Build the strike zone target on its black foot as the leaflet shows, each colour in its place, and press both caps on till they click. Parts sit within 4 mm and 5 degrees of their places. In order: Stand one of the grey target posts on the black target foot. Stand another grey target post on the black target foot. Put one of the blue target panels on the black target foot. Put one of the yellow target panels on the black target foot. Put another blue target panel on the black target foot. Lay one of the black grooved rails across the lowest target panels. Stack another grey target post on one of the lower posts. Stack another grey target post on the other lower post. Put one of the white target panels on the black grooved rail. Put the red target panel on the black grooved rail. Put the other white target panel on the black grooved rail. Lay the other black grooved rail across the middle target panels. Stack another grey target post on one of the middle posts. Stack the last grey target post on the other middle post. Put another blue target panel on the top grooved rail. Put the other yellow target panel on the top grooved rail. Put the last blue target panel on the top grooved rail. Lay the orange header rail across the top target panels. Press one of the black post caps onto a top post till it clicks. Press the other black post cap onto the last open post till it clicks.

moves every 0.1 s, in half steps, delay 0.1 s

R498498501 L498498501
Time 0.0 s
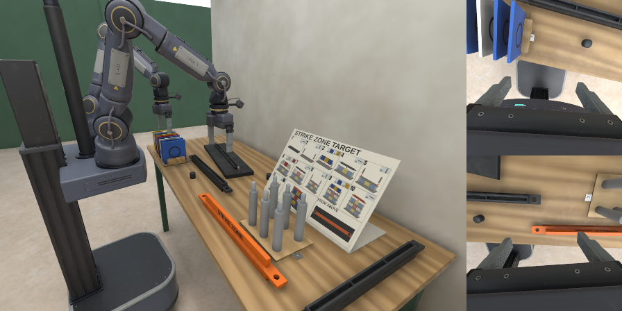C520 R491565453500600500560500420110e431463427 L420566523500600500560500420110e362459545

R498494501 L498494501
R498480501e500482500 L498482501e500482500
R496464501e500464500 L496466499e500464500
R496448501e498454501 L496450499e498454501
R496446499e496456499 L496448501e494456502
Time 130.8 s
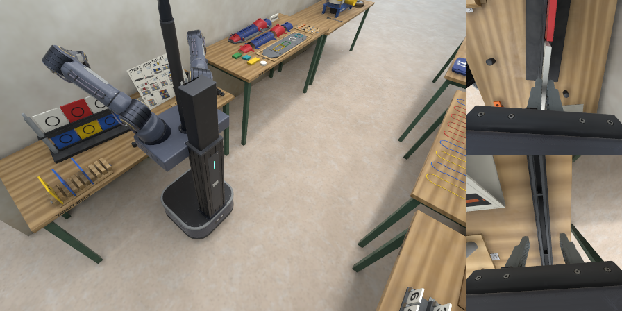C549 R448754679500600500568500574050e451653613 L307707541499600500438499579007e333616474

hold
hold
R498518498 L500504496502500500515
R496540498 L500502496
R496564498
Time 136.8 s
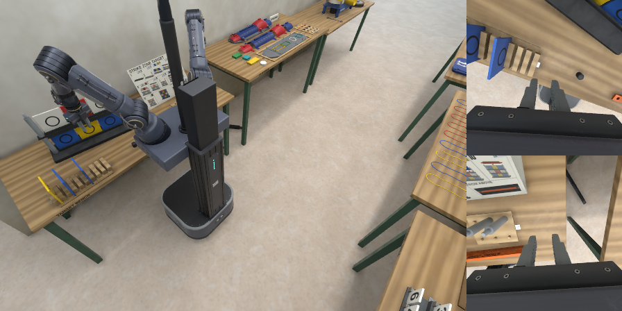C549 R449709669500600500570500571033e454620599 L317711475499600500543500590022e358599434

R584498415500540500500
R586500411500542500500
R586500411500542500500
R586500413500540500500
R586500413500540500500
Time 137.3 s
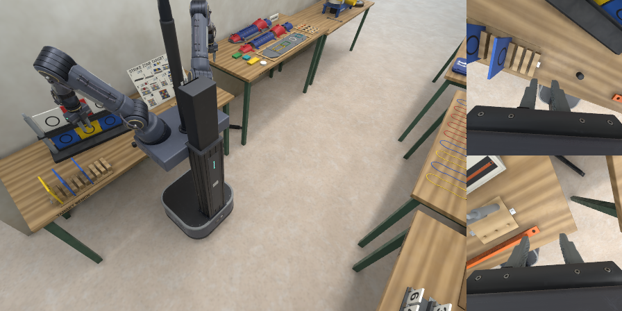C549 R473709645500600500593500538050e467604583 L317711475499600500543500590022e358599434

R586500411498542500500
R584500415498540500500
R584500415500540500500
R586500413500542500500
R584500413500540500500
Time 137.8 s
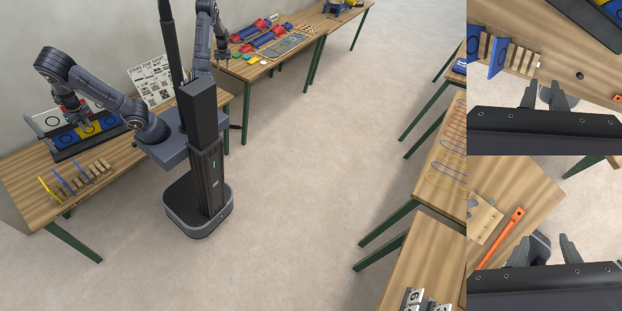C549 R495710623500600500600500500050e476597570 L317711475499600500543500590022e357599434

R586500413498540500500
R586500413498540500500
R588500412500542500500
R586500413500542500500
R584500415500540500500
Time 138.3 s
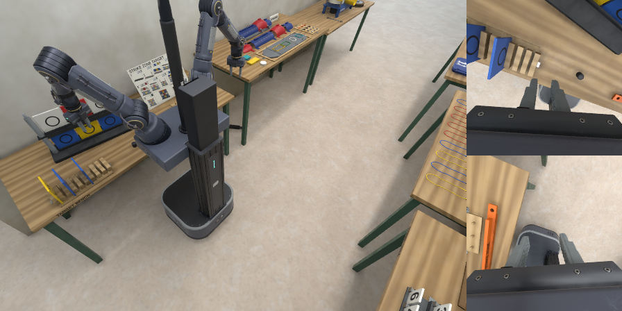C549 R516710603499600500594501467050e480594563 L317711475499600500543500590022e357599434

R579500419498538500500
R563500435498530498500
R546500454500522498500
R525500477500512500500
hold
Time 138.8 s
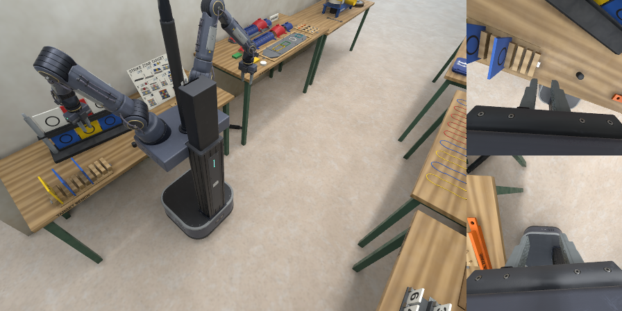C549 R532710586500600500582500442050e483595563 L317711475499600500543500590022e357599434

R500500498
hold
hold
B499499500
B497496501
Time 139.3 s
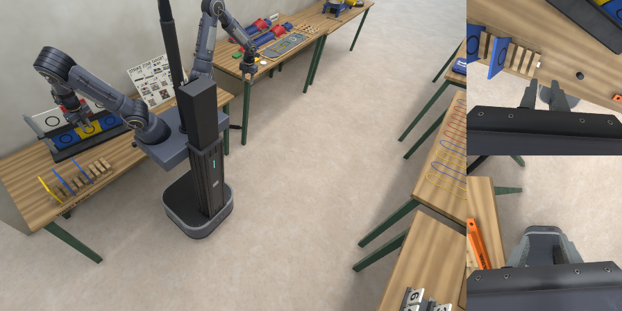C549 R532710586500600500581500442050e483595564 L317711475499600500543500590022e357599434

R502500500 B495492502
B493489503
B491486503
B488484504
B486481505
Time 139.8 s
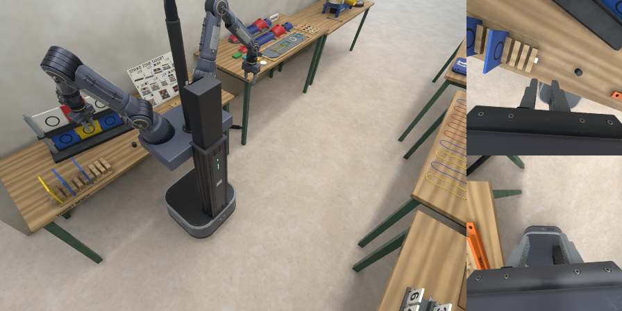C549 R538710588500600500582500443050e488595566 L323711475500600500542500591022e363599434

B484478506
B482474506
B480471507
B479469507
B477466508
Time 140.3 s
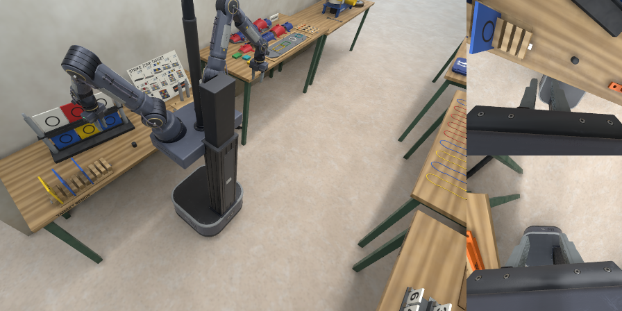C549 R552710595500600500583500445050e504595571 L340711476499600500540500592022e383599437

B475463509
B474461510
B472458510
B470456511
B468454511
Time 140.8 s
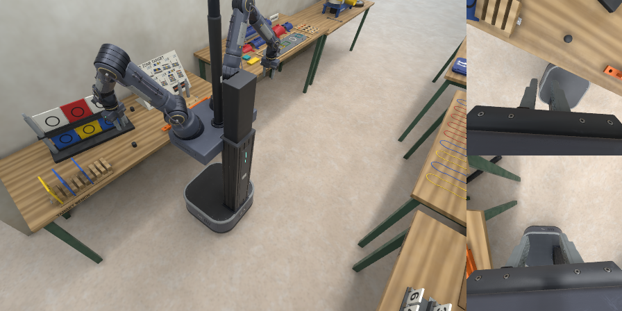C549 R571710604500600500585500447050e521595578 L362711479500600500537500593022e403599440

B466451512
B465449512
B465448513
B463446513
B463445514
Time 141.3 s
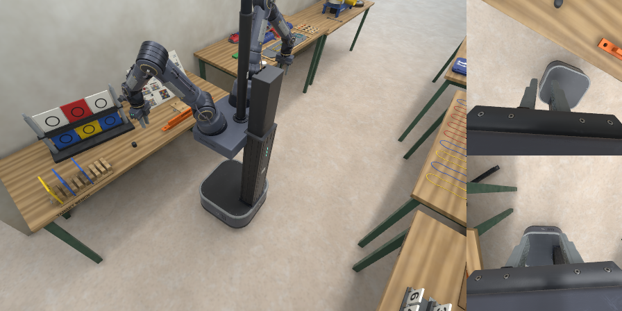C549 R599710619500600500587500452050e552595591 L397710484499600500532500595022e442599447

B460441514
B460441514
B459439514
B459439515
B458438516
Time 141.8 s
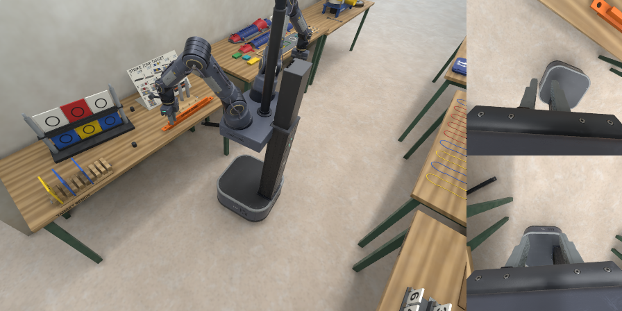C549 R628710636500600500590500456050e583595607 L434711491499600500527500596022e481599457

B457437516
B457436515
B455434515
B455434516
B456436516
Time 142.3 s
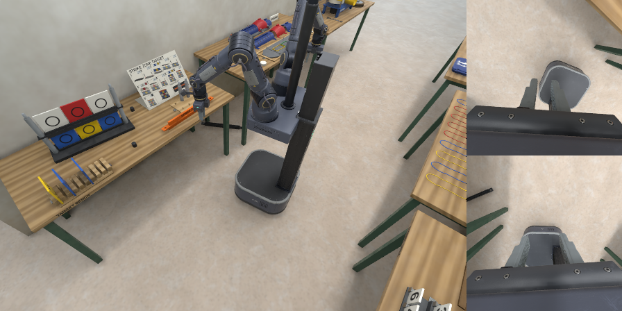C549 R659710657500600500592500462050e616595625 L474710501499600500521500598022e522599470

B456435516
B456434516
B456434516
B455434516
B457436515
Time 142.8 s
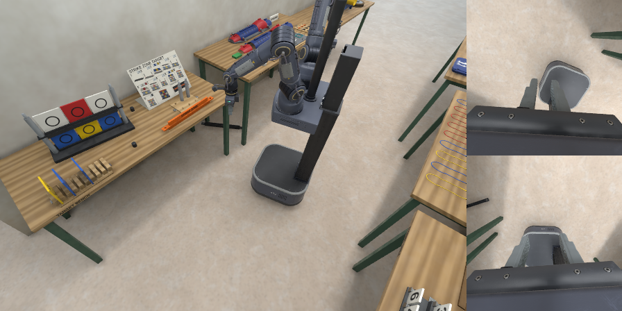C549 R686710678500600500594500467050e641595641 L509711512499600500516500599022e555599482

B457436516
B457435516
B458438515
B459439514
B459440515
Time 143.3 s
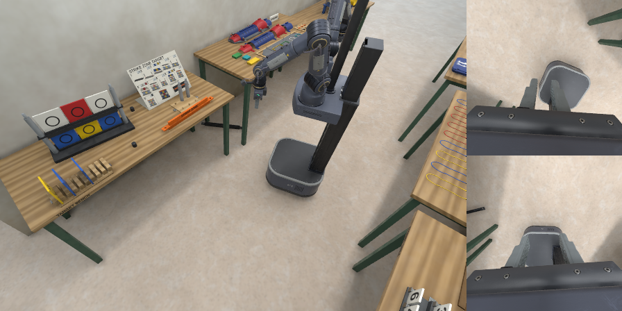C549 R716710704500600500596500472050e677595667 L550711527499600500510500600022e602599502

B461442514
B461443514
B463445513
B464447513
B465448513
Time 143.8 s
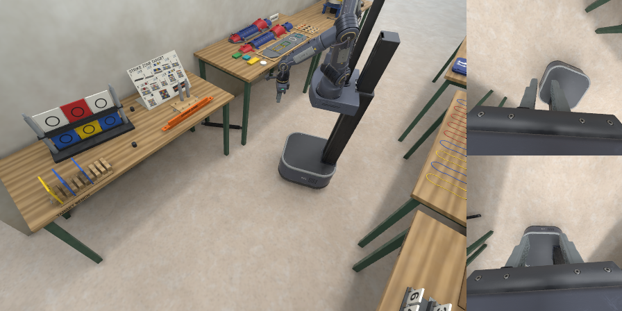C549 R738710724500600500597500477050e697595683 L579711540499600500505500600022e629599516

B466451512
B467453512
B469454511
B471456511
B472459510
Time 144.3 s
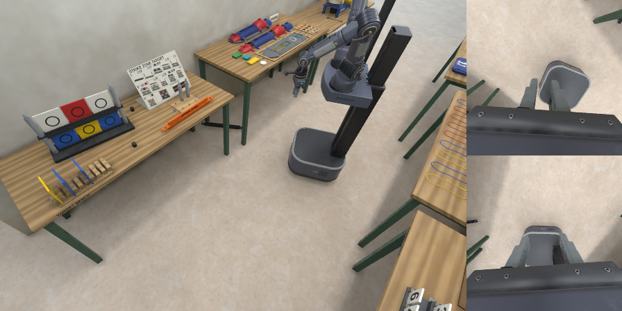C549 R758710746500600500598500481050e722595705 L609710555499600500501500600022e663599534

B473461510
B476465508
B477467508
B479470507
B480472507
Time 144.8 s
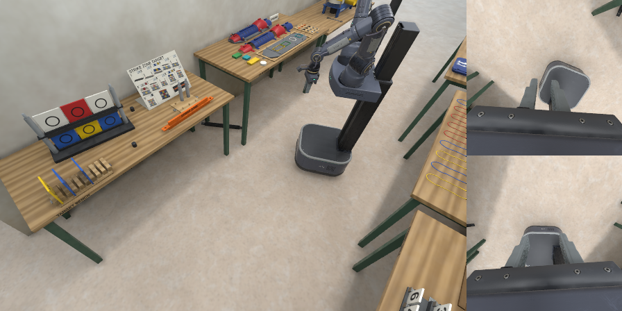C549 R770710760500600500599500484050e735595717 L627711564499600500498500600022e680599544

B483475506
B485478506
B487481505
B489484504
B491487503
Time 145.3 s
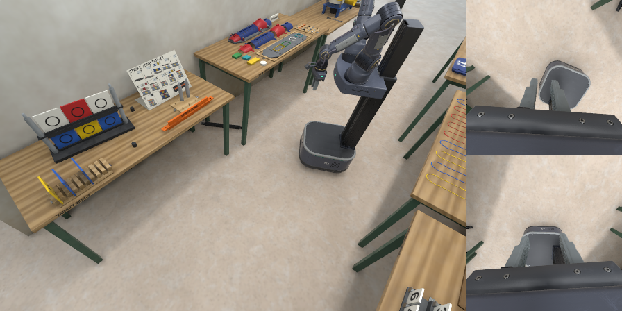C549 R779710770500600500599500486050e745595727 L639711571499600500496500600022e694599553

B493490502
B495493501
hold
hold
hold
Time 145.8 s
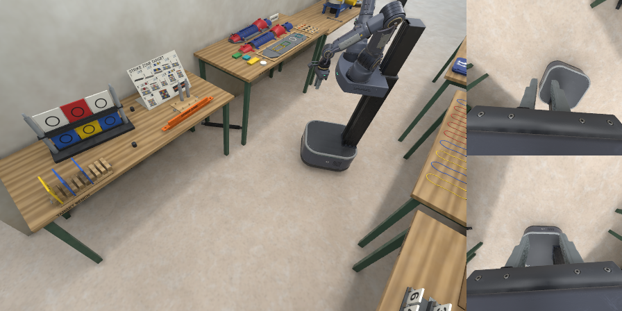C549 R782710773500600500599500487050e748595731 L643710574499600500495500600022e698599557

hold
hold
hold
R502502500 L502502500
R500508500e500510500 L500508498e500510500
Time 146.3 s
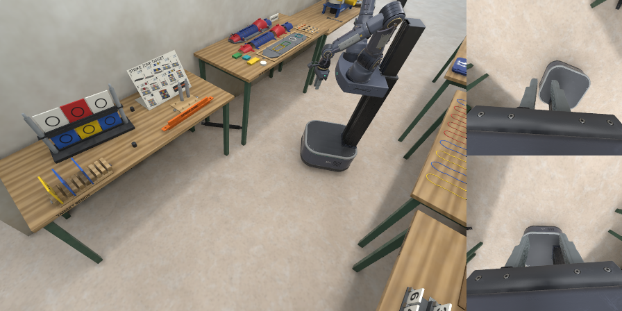C549 R782710773500600500599500487050e748595731 L643711574499600500495500600022e698599557

R500516498e500518498 L500516498e500518500
R502522498e502524496 L502522500e502524500
R502528500e502530498 L502528500e502528500
R502536500e500536500 L502536500e500536500
R500540498e498540502 L500540500e498540500
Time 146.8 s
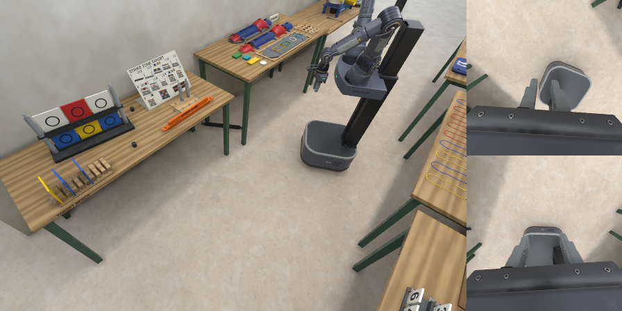C549 R782716773500600500599500487050e748600731 L643717574499600500495500600022e698604556

R500546498e498544506 L500546498e496544498
R502552500e496548510 L500552498e492546496
R502550500e498546508 L502550498e494546498
R502542500e500542500 L502542500e500542500
R502536498e502540496 L500536500e502540502
